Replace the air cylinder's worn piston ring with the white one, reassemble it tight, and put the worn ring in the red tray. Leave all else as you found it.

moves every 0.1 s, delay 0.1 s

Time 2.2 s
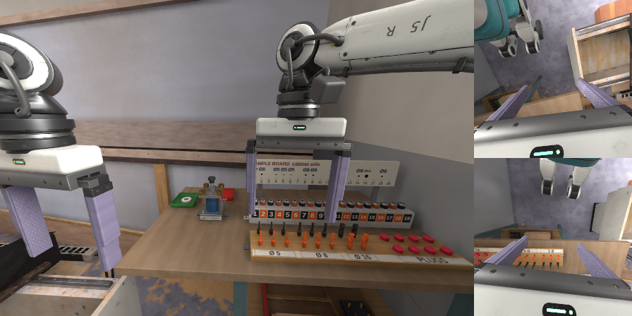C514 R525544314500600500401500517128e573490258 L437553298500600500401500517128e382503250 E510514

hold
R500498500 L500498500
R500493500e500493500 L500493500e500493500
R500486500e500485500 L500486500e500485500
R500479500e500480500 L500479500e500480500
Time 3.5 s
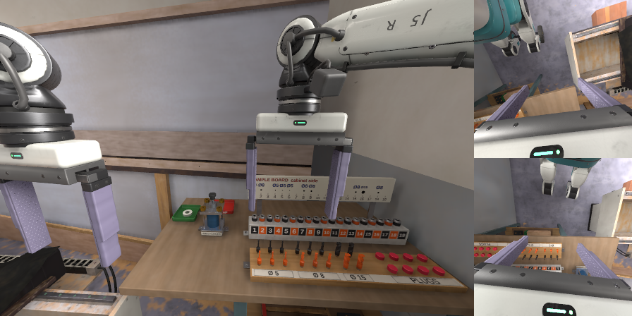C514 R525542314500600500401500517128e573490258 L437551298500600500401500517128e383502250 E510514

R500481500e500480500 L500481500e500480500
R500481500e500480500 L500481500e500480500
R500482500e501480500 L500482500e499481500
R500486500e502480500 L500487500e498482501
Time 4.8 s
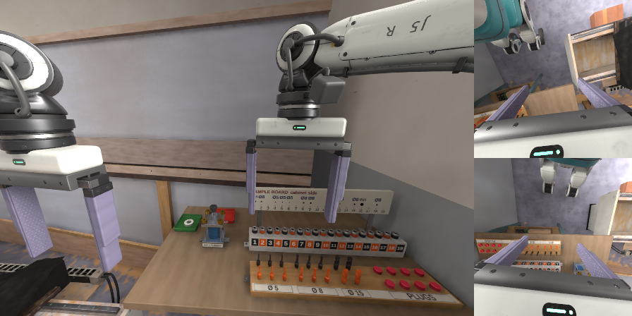C514 R525544314500600500401500517128e573490258 L437553298500600500401500517128e382503250 E510514

B524501541
R499501502 L499500501 B530502552
B535502561
R498500500 B538502568
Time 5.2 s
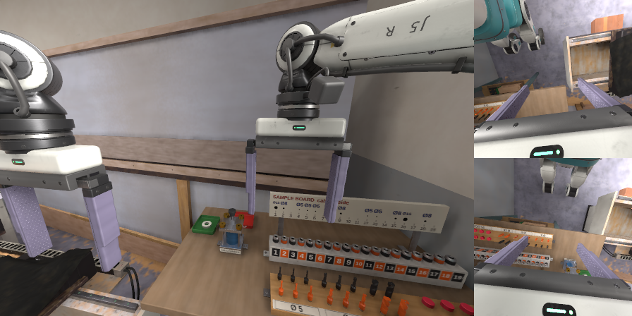C514 R525544314500600500401500517128e573490258 L437553298500600500401500517128e382503250 E510514

L499500500 B541503572
B542503574
L499501500 B541503573
B539502569
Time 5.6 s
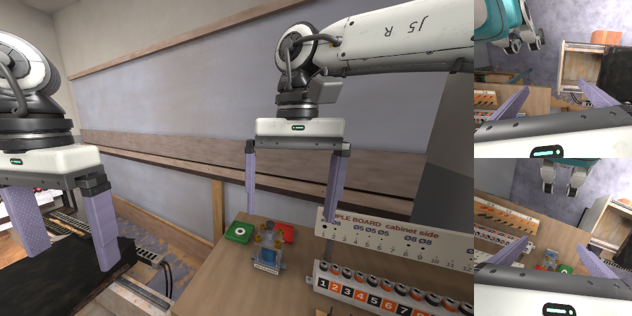C514 R525544314500600500401500517128e573490257 L437553298500600500401500517128e382504249 E510514

B536502563
B531502555
B525501545
R500499499 L500499499 B519501534
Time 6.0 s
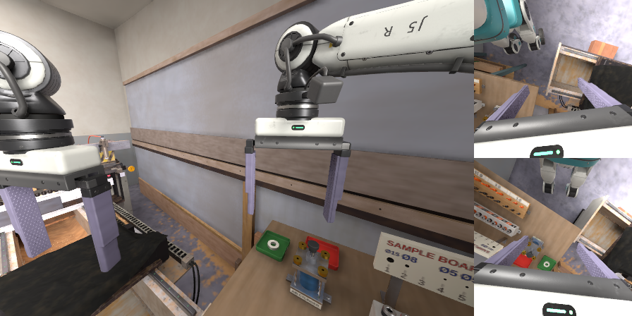C514 R525544314500600500401500517128e573490257 L437554298500600500401500517128e382504249 E510514

L501499499 B512500521
hold
R502500499 L501500500
L501499499
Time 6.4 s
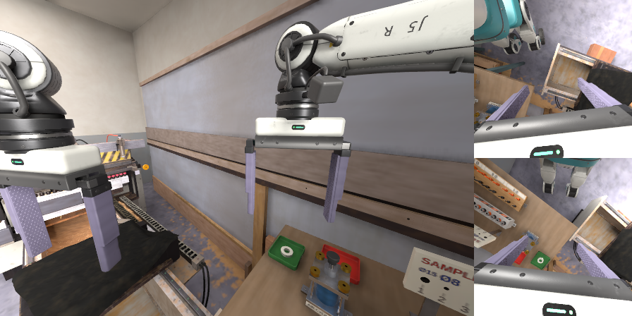C514 R525544314500600500401500517128e573490258 L437553298500600500401500517128e382503250 E510514

hold
R499500501
hold
hold
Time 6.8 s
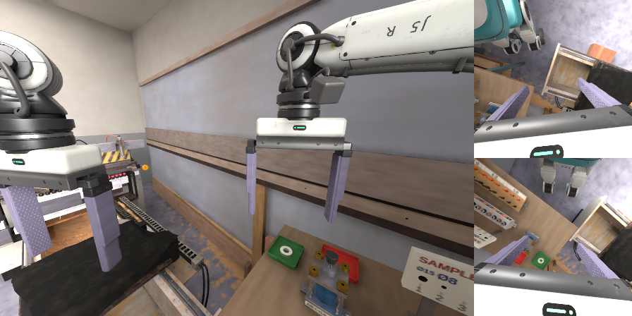C514 R525544314500600500401500517128e573490258 L437553298500600500401500517128e382503250 E510514

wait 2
E490510
E465535
E432567
E403596
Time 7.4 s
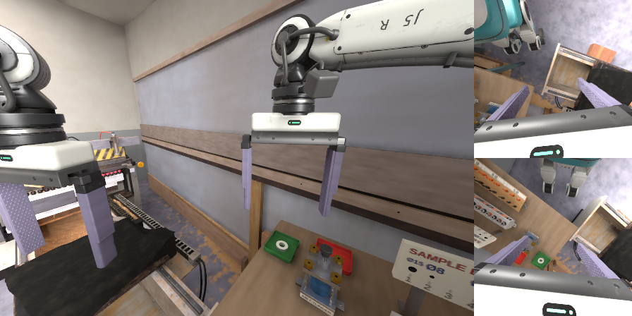C518 R518542315500600500400500509128e570488263 L431551293500600500400500509128e381501240 E506518

E390609
E395604
E420579
E453546
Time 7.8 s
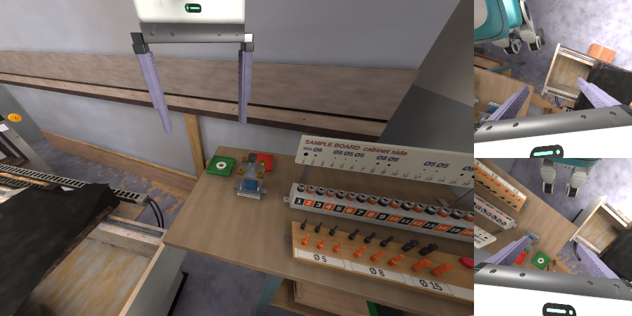C544 R477531316500600500406500465128e547477292 L409540258500600500406500465128e386490189 E480544

hold
hold
hold
hold
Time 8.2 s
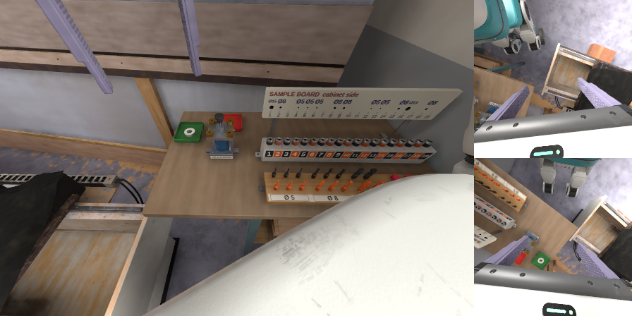C550 R467529314500600500411500455128e539475298 L406538249500600500411500454128e391488177 E474550

hold
hold
R502504505500507500472
R505509512500517500500
R510516522500529500500
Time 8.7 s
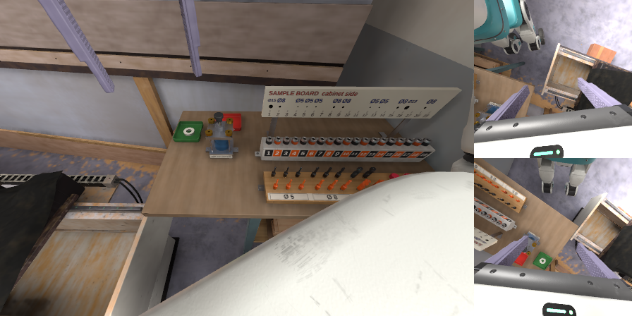C550 R468530317500600500406500466116e540475299 L406538249500600500411500454128e391488177 E474550

R513522530500540500500e508502505
R515525535500546500500
R515525536500548500500e508509513
R516525536500549500500e510516519
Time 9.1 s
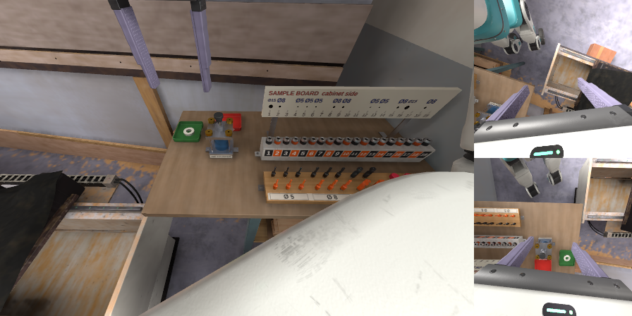C550 R474541331500600499405500531100e543478303 L406538249500600500411500454128e391488177 E474550

R516525536501549500500e511520522
R515526536501548500500e509521521
R515526535500548500500e507519518
R515525534500547500500e506519516
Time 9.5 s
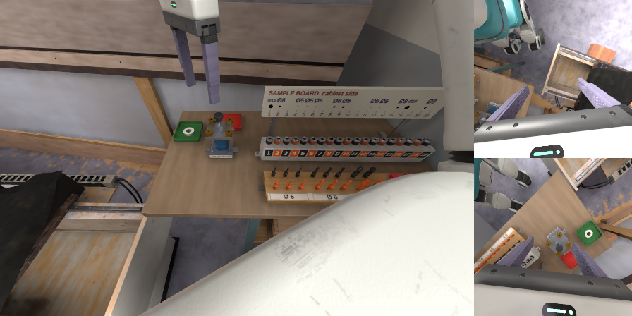C550 R480552347500600499450501587100e547486312 L406538249500600500411500454128e391488177 E474550

R513523532501543500500e505519515
R510520524501532500500e504517512
R506516514501520500500e502511507
R503511506500510500500
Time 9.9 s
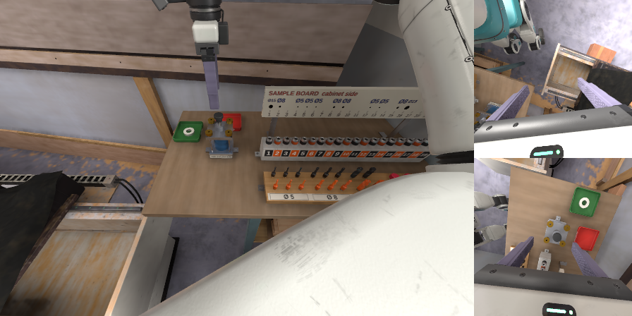C550 R485561357500600500498500600100e548493317 L406538249500600500411500454128e391488177 E474550

R501507502
hold
hold
hold
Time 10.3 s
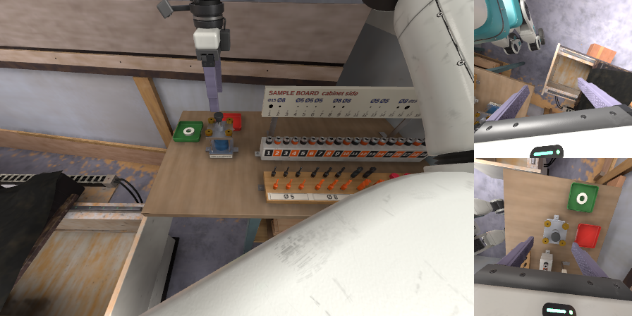C550 R485563358500600500501500600100e548494318 L406538249500600500411500454128e391488177 E474550

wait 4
R500505501501500500460
R499511502501500500460
R499519503500500500460
R499524504
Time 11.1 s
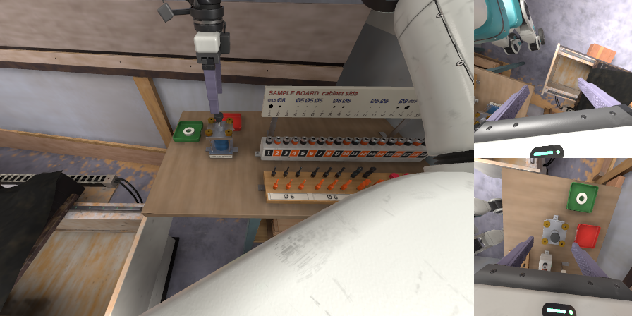C550 R485566359500600500501500600100e548496319 L406538249500600500411500454128e391488177 E474550

R499525504
R500523503500500500471e503515508
R500519501e504513507
R500514500
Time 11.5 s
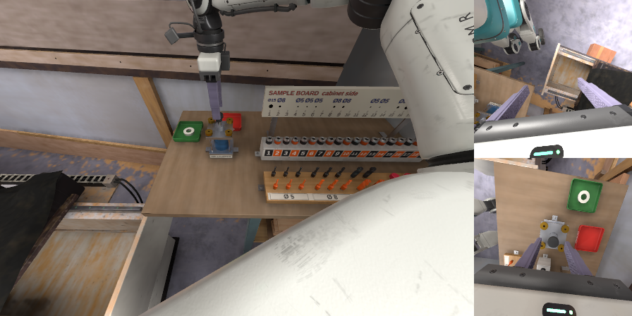C550 R484577360500600500501500600060e549502322 L406538249500600500411500454128e391488177 E474550

R500509500
R500507500
hold
hold
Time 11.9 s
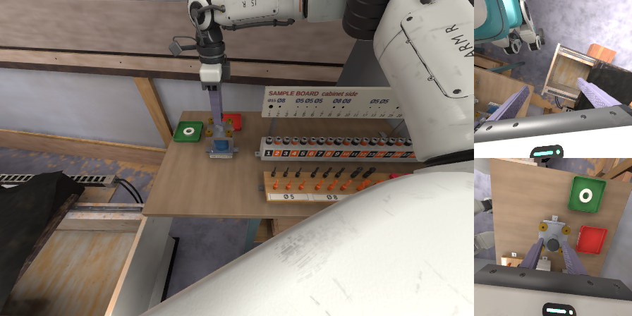C550 R484581360500600500501500600050e549503322 L406538249500600500411500454128e391488177 E474550

R500500500500500500460
R500500500500500500460
R500500500500500500469
hold
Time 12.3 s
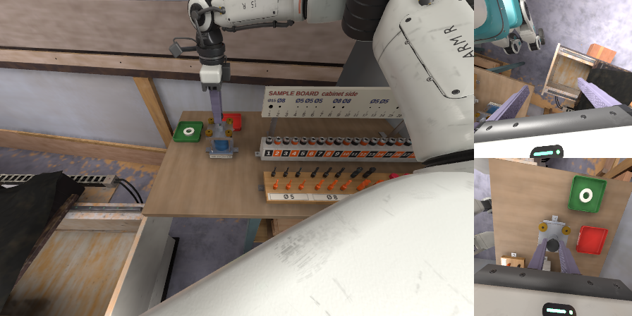C550 R484581360500600500501500600029e549503322 L406538249500600500411500454128e391488177 E474550

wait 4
R500494500
R500489500
R499485500
R499484499
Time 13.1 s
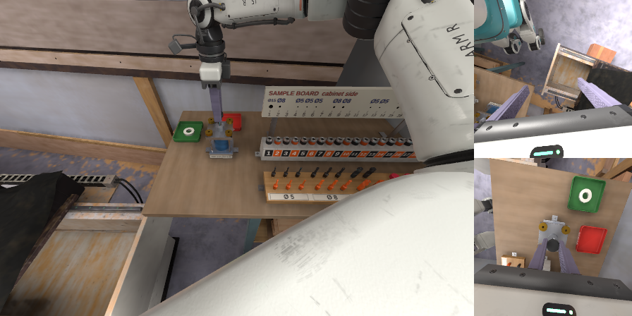C550 R485578360500600500501500600029e549502322 L406538249500600500411500454128e391488177 E474550

R499480499
R501484499
R501489501
R501490500
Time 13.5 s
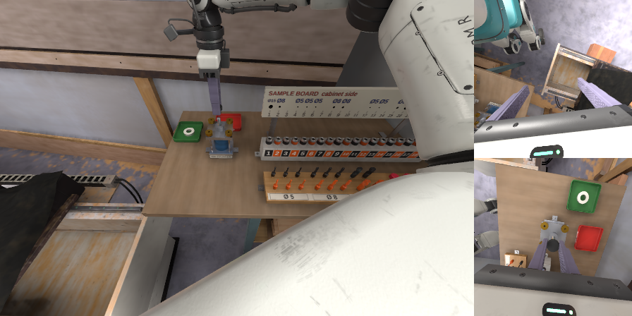C550 R484571360500600500501500600029e548500321 L406538249500600500411500454128e391488177 E474550

R500493500
hold
R500500500
hold
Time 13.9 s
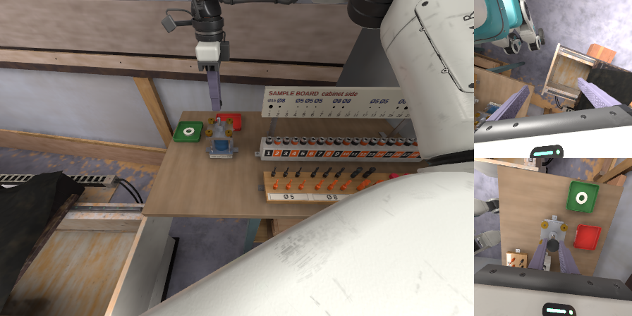C550 R484569360500600500501500600029e548499320 L406538249500600500411500454128e391488177 E474550

R500499500
R500497500
R500494500
R500493500
R499495499500501500500
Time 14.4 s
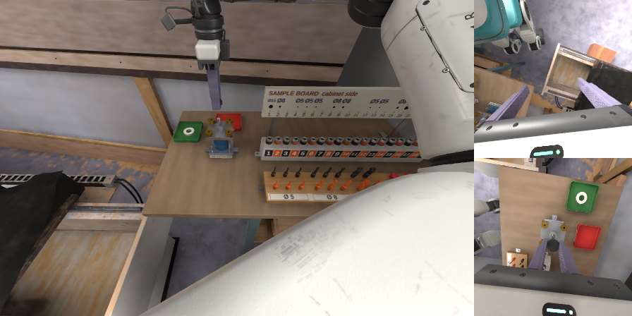C550 R484567360500600500501500600029e548498320 L406538249500600500411500454128e391488177 E474550

R496502494500506500500
R492509488500513500500
R486519478500524500500
R481527469500534500500e492494495
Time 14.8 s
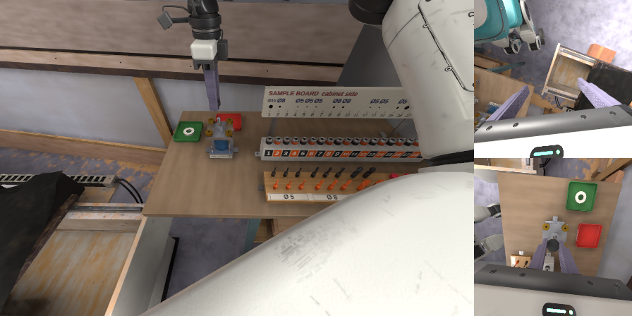C550 R482569356500600500515500599029e547498320 L406538249500600500411500454128e391488177 E474550

R478531464500539500500
R477532463500540501500e486501498
R477533464500541501500e484505499
R477532464500541501500
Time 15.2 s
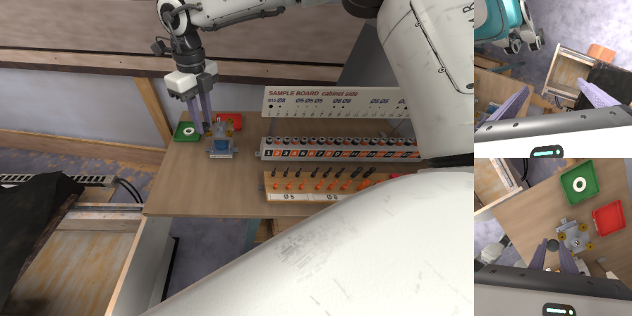C550 R472583340500600500567500574029e541497318 L406538249500600500411500454128e391488177 E474550

R477530464500540500500
R479529467500536500500e477508497
R485529476500527501500
R491530485500518501500
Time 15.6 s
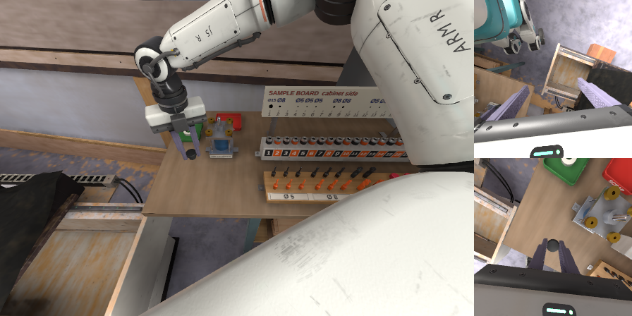C550 R463596326501600501596499527029e531499316 L406538249500600500411500454128e391488177 E474550

R495536493e489520505
R498542498500502500500e493529510
R500537501e496526509
R500526501e498520506
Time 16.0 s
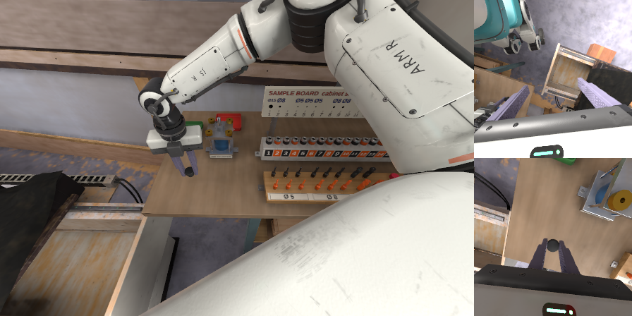C550 R462613323501600500599499516029e527510319 L406538249500600500411500454128e391488177 E474550

R500516500e501515505
R500509500e502511504
R500504501
hold
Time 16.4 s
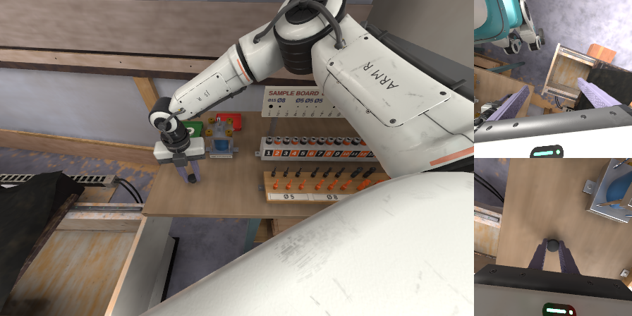C550 R461619323500600500599500516029e527515320 L406538249500600500411500454128e391488177 E474550

hold
R500502500500500500515
hold
hold
hold
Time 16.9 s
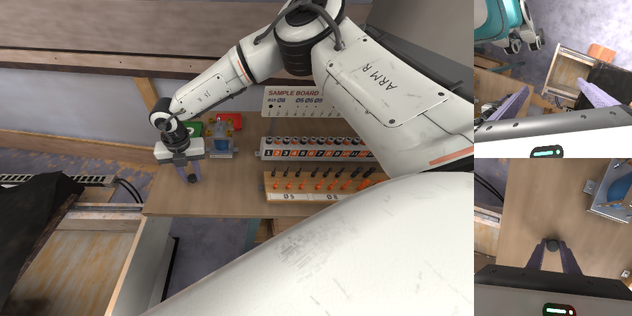C550 R461619323500600500599500516044e527515320 L406538249500600500411500454128e391488177 E474550

hold
hold
R500494500
R500488500
R500480500
